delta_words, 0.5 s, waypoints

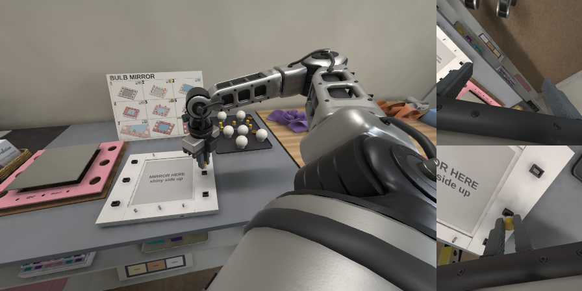R -48 353 338, 0 100 0, 62 0 79, 15. L -320 33 -62, 0 100 0, -68 0 -74, 110. Base. Head -48 39. Camera 430, 0 63 77, 100 0 0

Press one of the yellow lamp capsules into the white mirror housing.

R left 1 down 17 near 2 tipaway 0 close 15 L right 0 B500500500
